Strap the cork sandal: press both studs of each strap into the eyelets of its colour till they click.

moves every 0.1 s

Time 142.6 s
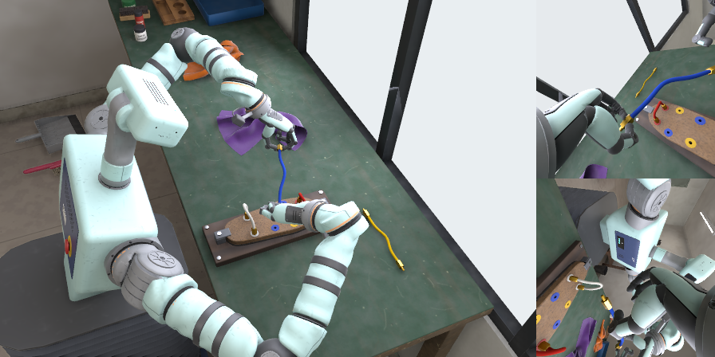C548 R507721429490561578401488496023t513515590i513565592m505537562e501720339 L507721475500598483400500502003t515473591i515452591m506462552e444691546

hold
hold
hold
R499498501
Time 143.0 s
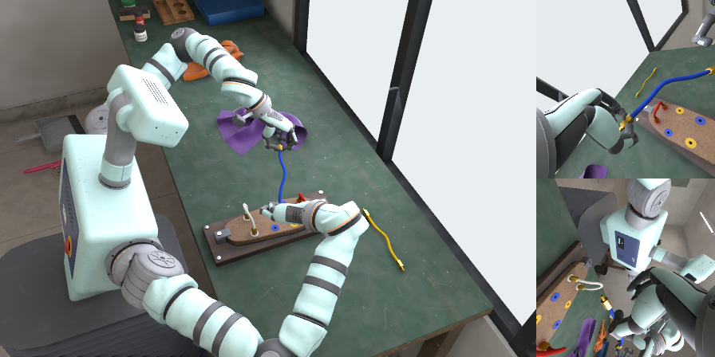C548 R507721429489561578401488496023t513515590i513565592m505537562e501720339 L507721475500598483400500502003t515473591i515452591m506462552e444691546

hold
Lt500494496i501504498
R498498500
hold
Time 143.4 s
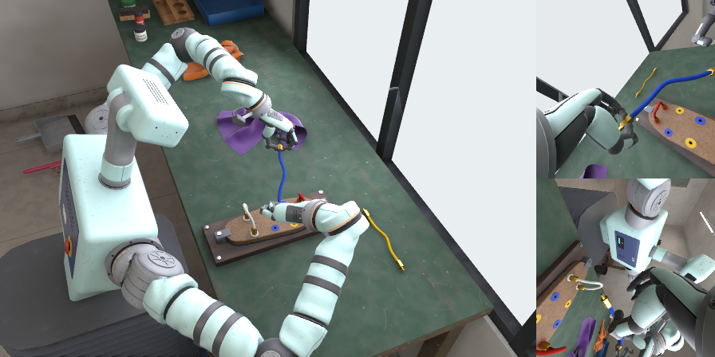C548 R507721430489561578401488496023t513515590i513565592m505537562e501720340 L507721475500598483400500502003t514472590i516451591m506462552e444691546

hold
hold
hold
hold
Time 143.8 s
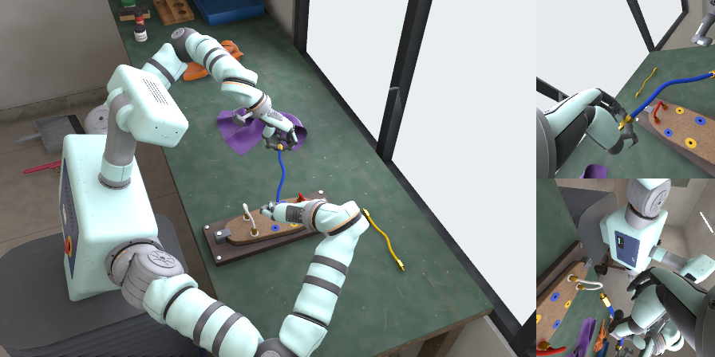C548 R507721429489561578401488496023t513515590i513565592m505537562e501720340 L507721475500598483400500502003t514472590i516451592m506462552e444691546

hold
hold
hold
hold
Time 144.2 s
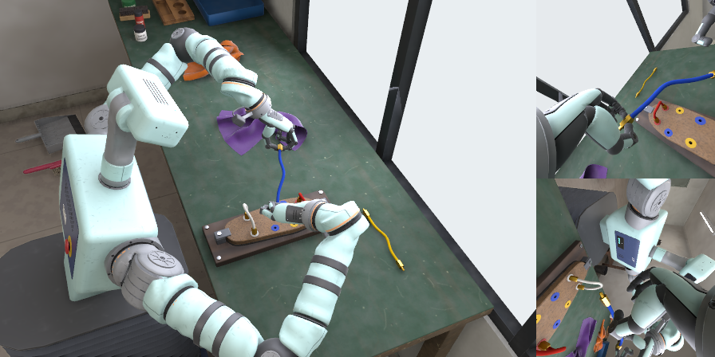C548 R507721429489561578401488496023t513515590i513565592m505537562e501720340 L507721475500598483400500502003t514472590i516451592m506462552e444691546

hold
hold
hold
hold
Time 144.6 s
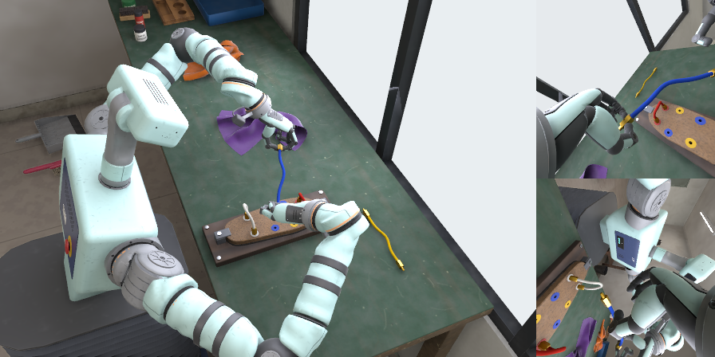C548 R507721429489561578401488496023t513515590i513565592m505537562e501720340 L507721475500598483400500502003t514472590i516451592m506462552e444691546

hold
R498500502
R497502504501499501500
R496506507502498502500
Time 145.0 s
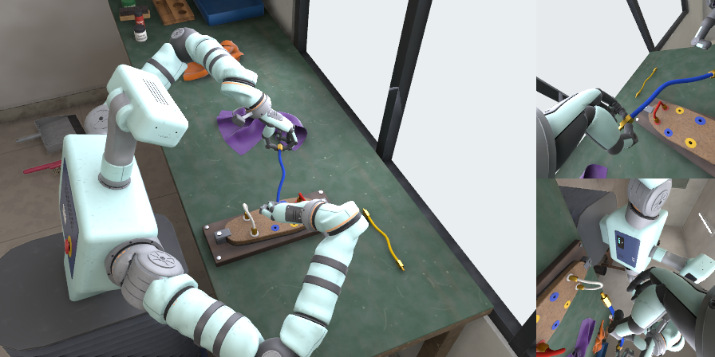C548 R507722431488560579401487495023t513515590i513565592m505537562e502720340 L507721475500598483400500502003t514472590i516451592m506462552e444691546

R495511510503498503500
R495513512503498503500
R495511511502498503500t500502500i500497500
R496508510t501504500i501495500
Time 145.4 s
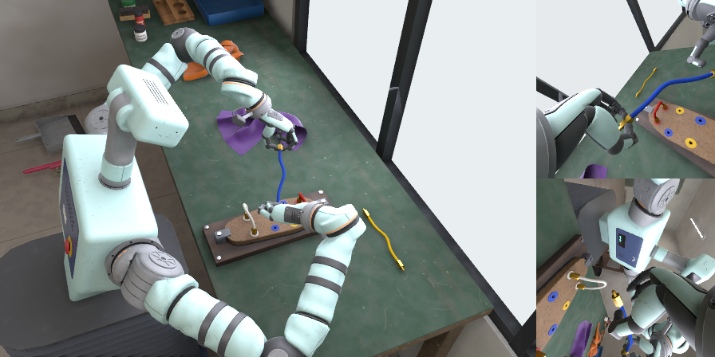C548 R505727436483557580402482491022t513515590i513563592m505537562e504725343 L507721475500598483400500502003t514472590i516451592m506462552e444691546

R496505508t501507500i501495500
R497502505t501508500i501495500
R498500503t500501500i500495500
Rt500501500i500496500
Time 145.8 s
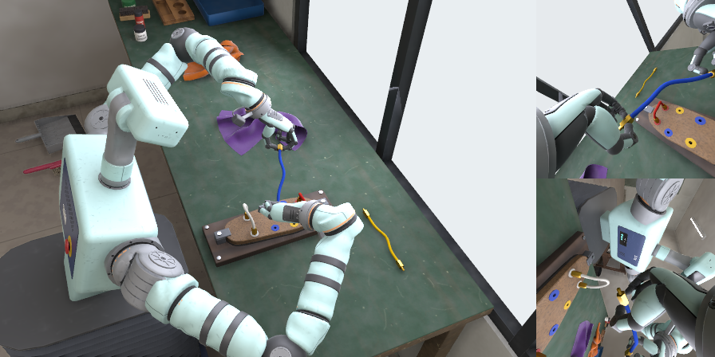C548 R504729438483557580402482491013t514521590i514557592m505537562e505727344 L507721475500598483400500502003t514472590i516451592m506462552e444691546

Ri500497500
Rt500502500i500496500
Rt501504500i501495500 Lt501495498
Rt501504500i501495500
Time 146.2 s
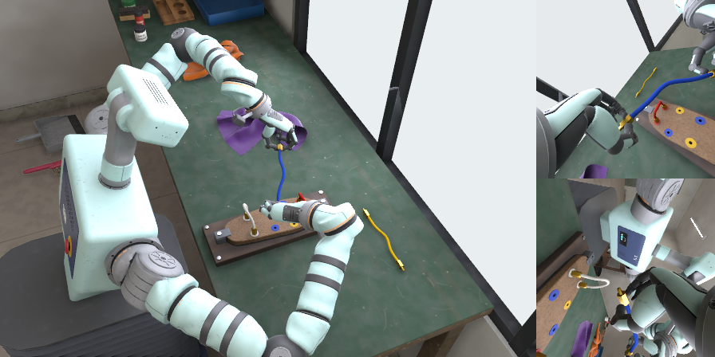C548 R504729438483557580402482492009t514523591i515553592m505537562e505727345 L507721475500598483400500502003t514472590i516451592m506462552e444691546

Rt501504500i501495500
Rt500503500i500495500
Rt500503500i501495500
Rt500499499i500499499
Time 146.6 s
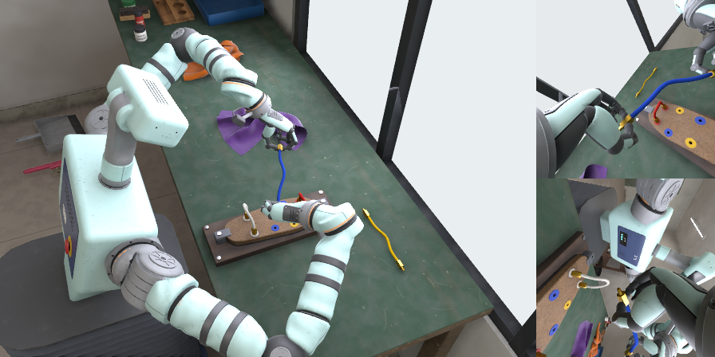C548 R504729438483557580402482492003t515526591i515548593m505537562e505727345 L507721475500598483400500502003t514472590i516451591m506462552e444691546

Rt500501498i501497497m500500499
Rt500504497i500495496m500500497
Ri501495497
Rt501506498i501494498m500500497
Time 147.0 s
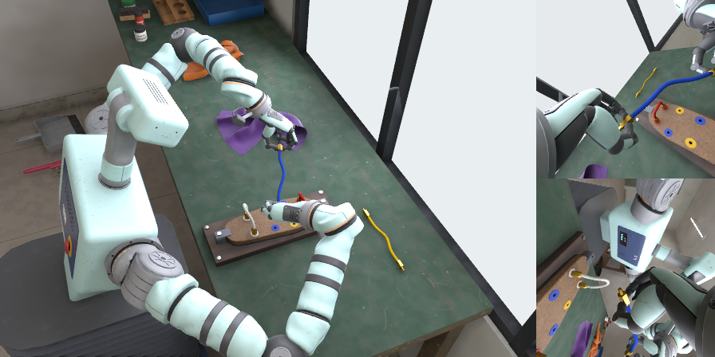C548 R504729438483557580402482492003t515526589i516547591m505537559e505727345 L507721475500598483400500502003t514472590i516451591m506462552e444691546

Rm500500497
hold
Rm500500497
hold
hold
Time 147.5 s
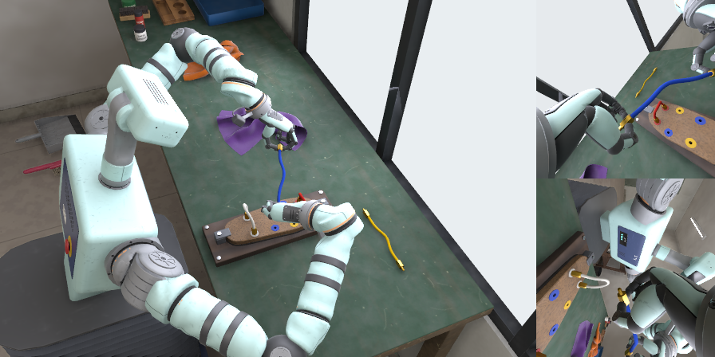C548 R504729438483557580402482492002t515526590i516547592m505537555e505727345 L507721475500598483400500502003t514472590i516451591m506462552e444691546

R499498500501500500500t501509496i502492495m500500498 L499499500498500500500
Rt501510496i502491495 L499500500495500500500
R499498500502500500500t501511496i501490495m500501498 L499502501490500500500
R498497501503500500500i499490494 L499504501485500501500
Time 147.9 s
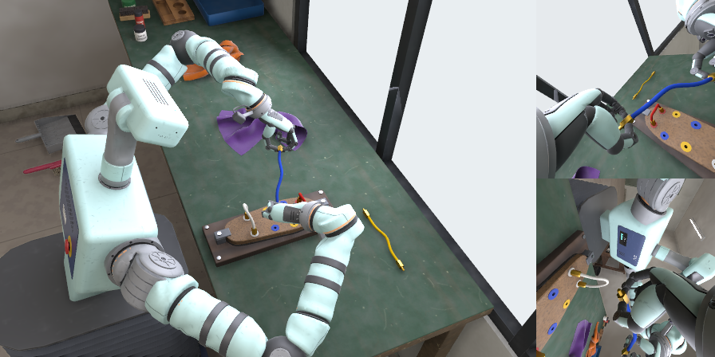C548 R505729437483555582402482491001t514528590i520546592m505537553e504727344 L507722475499596472400500502003t514472590i516451591m506462552e443694548

R498496502503500499500 L499507501480500501500e496534515
R499495501504500499500i499489493 L499508500478500501500
R499496501504500500500 L499508500478500501500t502494498i501506498
R499496501504500500500 L498508499479500501500t501495498i500505498
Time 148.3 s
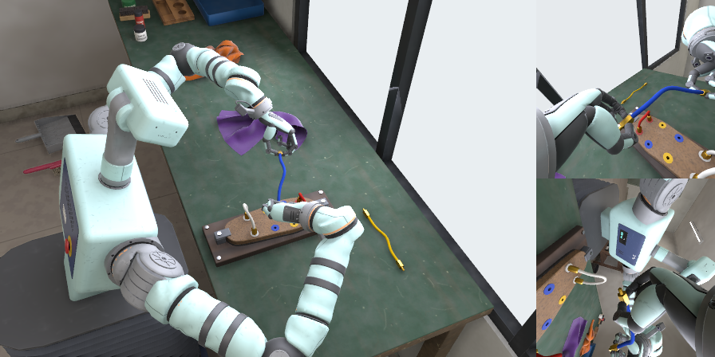C548 R505727438483550585402483490002t514528590i515547592m505538553e504728344 L507726474497582443400498502003t515472590i516452592m506462552e440708554

R499497502502500499500 L499508498483499501500
R498500504499500498500 L500508496488497501500
R498503506496500497500 L500508493495496500500
R498504507494500496500 L500507491502496500500
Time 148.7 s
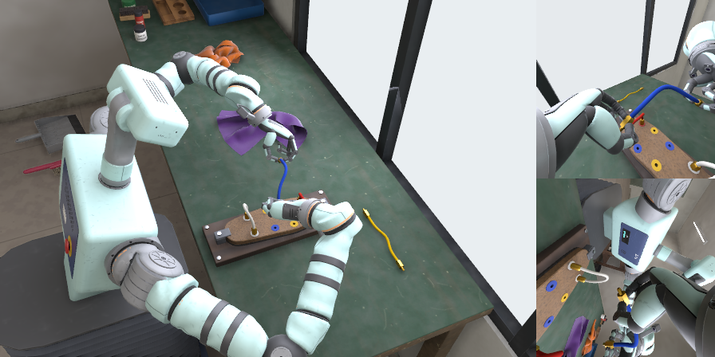C548 R505728440485553583401487491002t515528590i515547592m505538553e505728345 L508730471500574433400497498003t515473590i515452592m506462552e439717556

R498505508493499495500 L500506490506495500500
R498506509492499495500 L500506490507494500500
R498506510492500495500 L500506491507494500500t501494497i501506497
R498506510492500495500 L500506491507494500500t501493497
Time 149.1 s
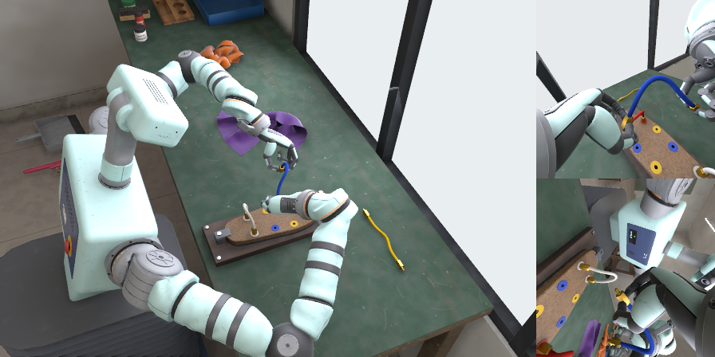C548 R504732444488563576401492491002t515528590i515547592m505538553e508726350 L508733467505580441401498489003t515473590i515452591m506462552e443714553

R499507509492500495500 L500506490507495500500t501492496i501507496
R498506509492500495500 L500506490507495500500t501491496i502508496
R498505508493500495500 L500505491506495500500t501490495i502509495
R498504507493500495500 L500504492505495500500t501489495i502510495
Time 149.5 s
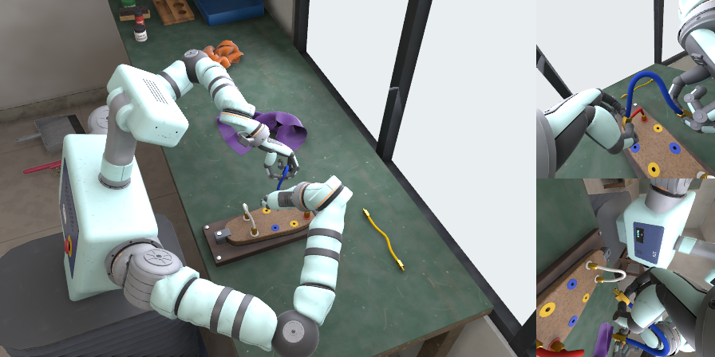C548 R504735447493572569400499491002t515528590i515547592m505538553e510723355 L509736464509585449402499481003t515472590i516452591m506462552e448710548

R498503505495500497500 L500502494504497499500
R498501503 L499500497502498499500
R499500502499500499500 L499499499501499500500
hold
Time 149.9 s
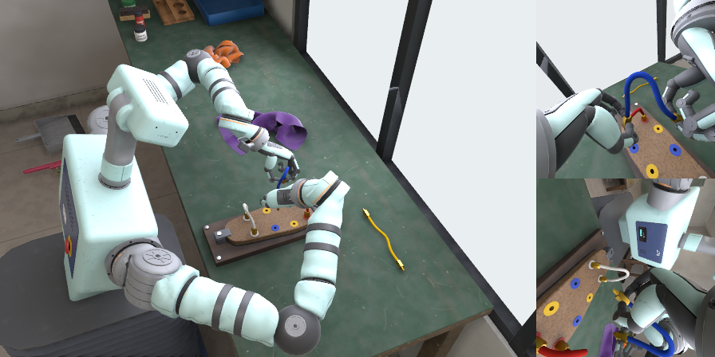C548 R504736448495575566400501491002t515528590i515547592m505538553e511722357 L510737463511587451402500479002t515472590i516452592m506462552e450708546

hold
hold
hold
R498499500 L498500499i501510494
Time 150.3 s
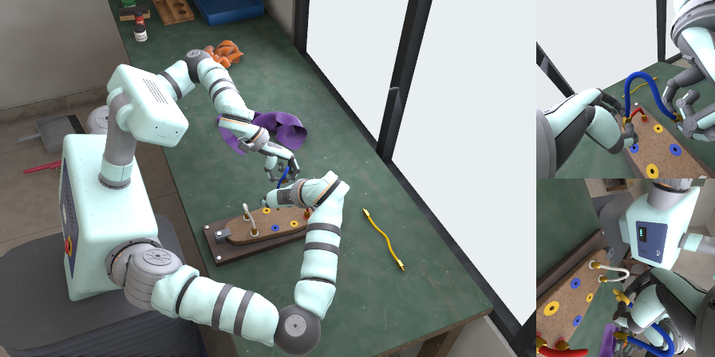C548 R504736448495575566400501491002t515528590i515547592m505538553e511722357 L510737463511587451402500479002t515472590i516452592m506462552e450708546

R498501500t502511496 L498502500t501488494i501511493
R499505500501500500500 L499505500499500500500t501490495i501509495
R499509500503500501500 L499508500497500499500t501494497i500506497
R498512499505500501500i503488492 L499511500495500498500t501495498
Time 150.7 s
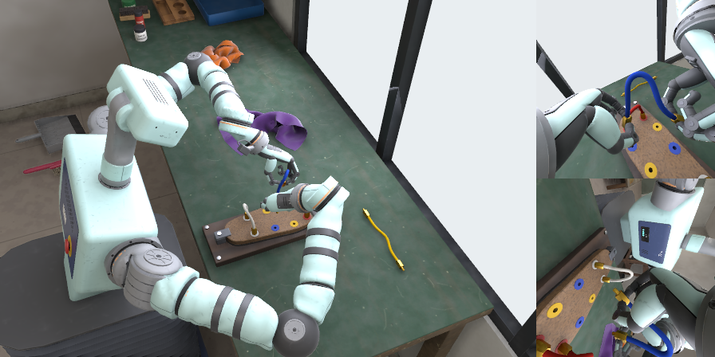C548 R504739448494573568400500491001t515528590i515547592m505538553e511724356 L509740462511586449402500479003t515472591i516452592m506462552e450711547

R498513499507500500500 L499513501493500498500i500505498
R499513499508500500500 L499513501492500498500
R499513499508500501500 L499513501492500498500t500494497
R498513499507500501500 L499513502493500498500
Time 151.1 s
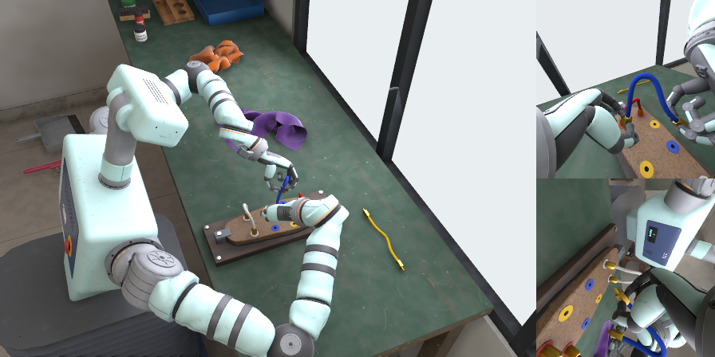C548 R504746448494563577400500492002t515528590i515547592m505538553e508730352 L510747463513578439402500479003t515473591i515452592m506462552e447720550

R498513499507500500500 L499513502493500499500
R498512499507499500500 L499512501493500499500
R499511500505499501500 L499511500495500499500
R499508500 L499509500497500499500
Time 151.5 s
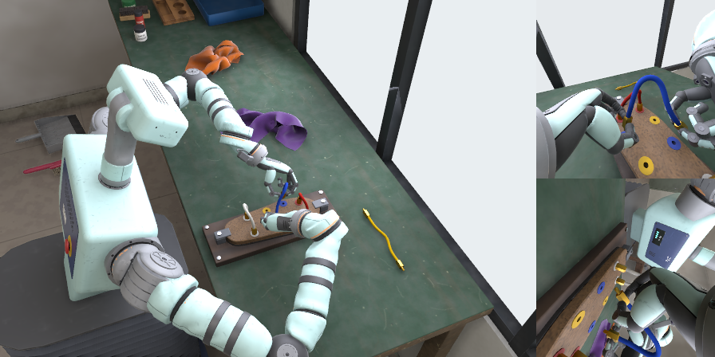C548 R504751448492556582400500491002t515528590i515547592m505538553e506735349 L510753463514572432402500479003t515473591i515452592m506462552e444728552

R499506500501500500500 L499506500
R499503500 L499503500
R499501500
hold
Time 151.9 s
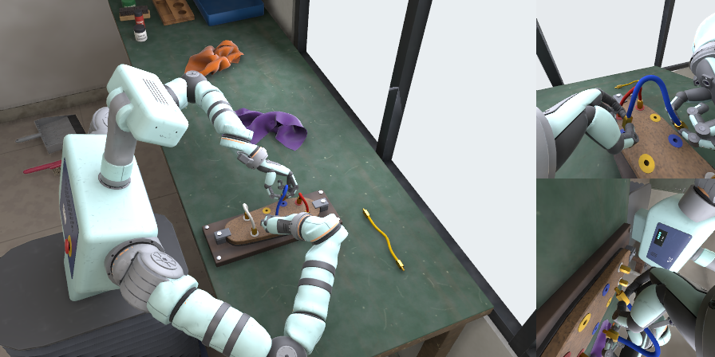C548 R504753448493556583400500491002t515528590i515547592m505538553e505737348 L510754463515572432402500479003t515473591i515452592m506462552e444731552

L499499500
hold
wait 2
R498498501498500499500t501509497i503489493
R498498501497500499500t500508497i502490493
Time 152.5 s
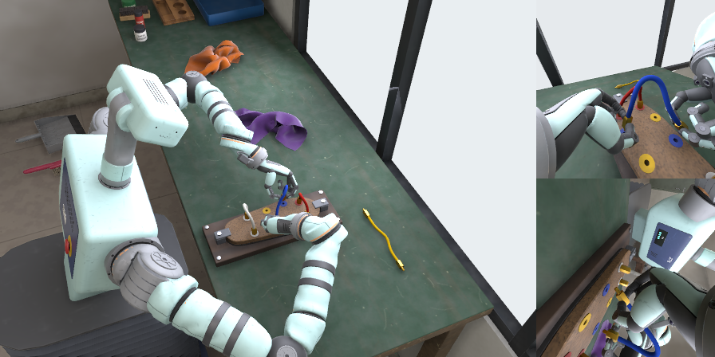C548 R504753448493557582400500491002t515528590i515547592m505538553e506736349 L510754463515572432402500479003t515473591i515452592m506462552e444731552

R499497502493500499500t500507497i502491494
R500496503489500499500t501506498
R500494504486500499500t501506498
R499494504484500499500i501492495
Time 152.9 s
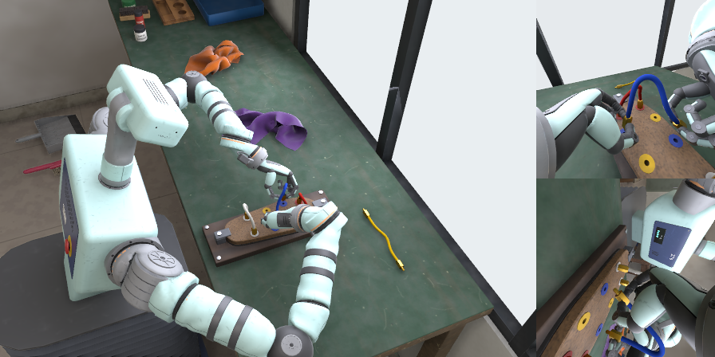C548 R504753448493566575400500491002t515527590i516547592m505538553e509732353 L510754463515572432402500479003t515473591i515452592m506462552e444731552

R499494504483500498500t500506498i501492495
R499495504483500498500
R499495504485500498500
R499495504487500499500
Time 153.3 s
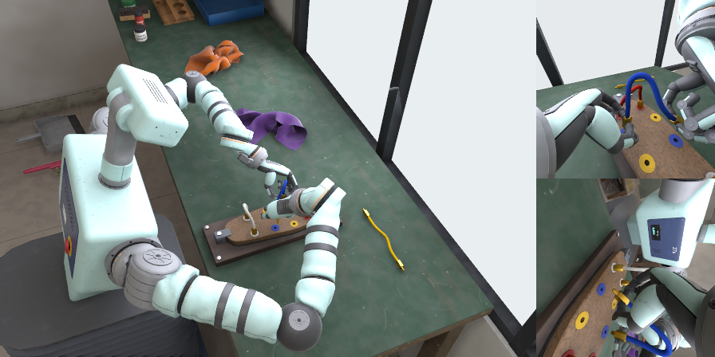C548 R505751450495584554400500491002t515527590i517547592m505538553e513725362 L510754463515572432402500479003t515473591i515452592m506462552e444731552

R499497503491500499500
R499498501495500499500
R499498500
hold
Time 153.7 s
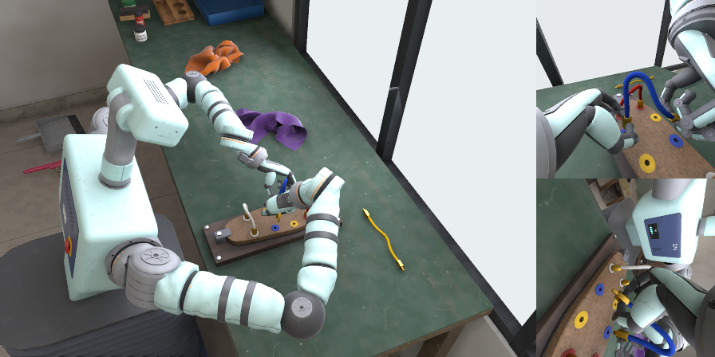C548 R505751450496588547400500491002t515527590i517547592m505538553e514723365 L510754463515572432402500479003t515473591i515452592m506462552e443731552

hold
Rt501507498
Rt501510496i501488492
R498500498503500500500t501511496
R498500497507500501500
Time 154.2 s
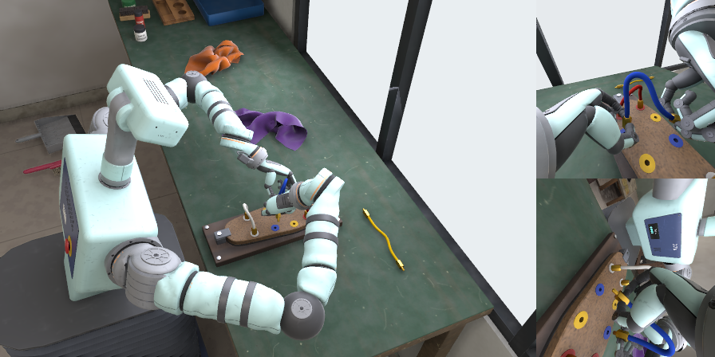C548 R505751450496587548400500491002t516527590i517546592m505538553e513723364 L510754463515572432402500479003t515473591i515452592m506462552e443731552

R498500497510499501500
R498500497513499501500
R499500496515500501500
R498500496515500502500
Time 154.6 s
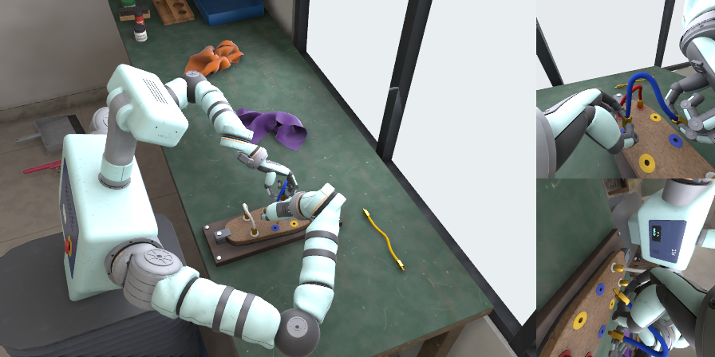C548 R504751449495579562400501491002t516527590i517546592m505538553e511728357 L510754463515572432402500479003t515473591i515452592m506462552e443731552

R498500497515500502500
R498500497515500501500
R498501497513500501500
R498502498510500501500
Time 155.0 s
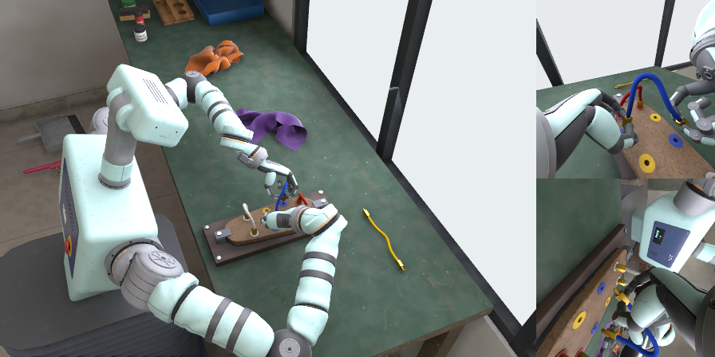C548 R504751448494562578400501491002t516527590i517546592m505538553e507734350 L510754463515572432402500479003t515473591i515452592m506462552e443731552

R499503500506500501500
R499504500
R499503500501499500500
R499501501
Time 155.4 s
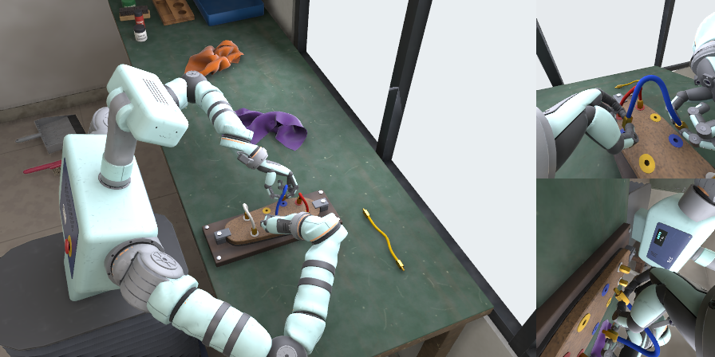C548 R504753448492556583400500491002t515527590i517546592m505538553e505737348 L510754463515572432402500479003t515473591i515452592m506462552e444731552

hold
R498499500
hold
hold
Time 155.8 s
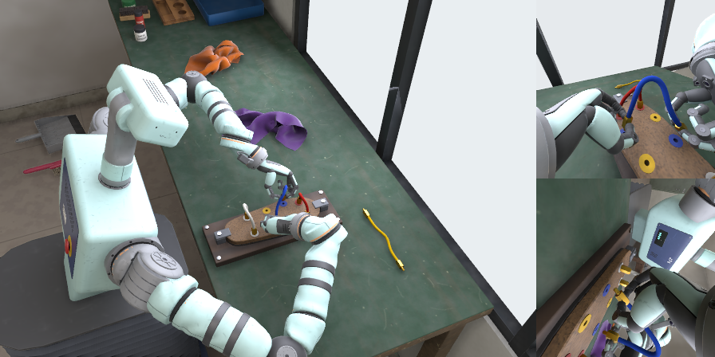C548 R504753448492556583400500491002t515527590i517546592m505538553e505737349 L510754463515572432402500479003t515473591i515452592m506462552e444731552

hold
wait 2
R499499502 L499500499
R498500504 L499501499
R497501506 L500502500
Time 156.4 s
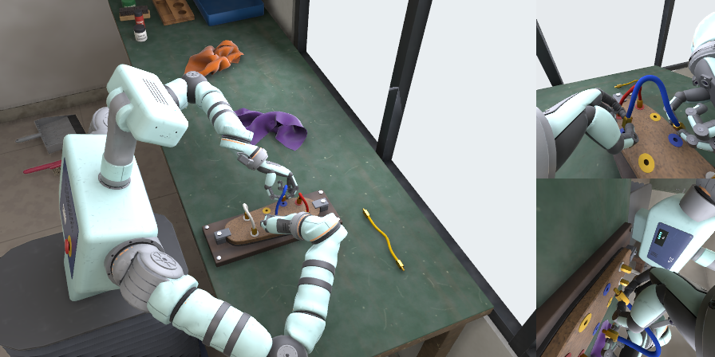C548 R504754449492556583400500491002t515527590i517546592m505538553e506737349 L510755463515572432402500479003t515473591i515452592m506462552e444731552

R496502508 L500502500
R497502507
R497501505
R498499502
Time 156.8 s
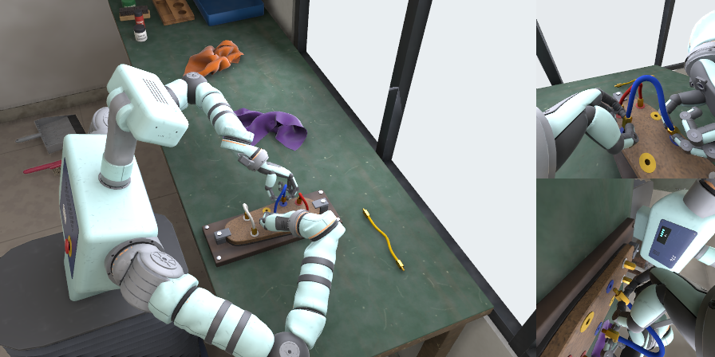C548 R503755451492556583400500491002t515527590i517546592m505538553e507738351 L510756463515572432402500479003t515473591i515452592m506462552e444732552

hold
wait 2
Lt500494498i501506497
hold
hold
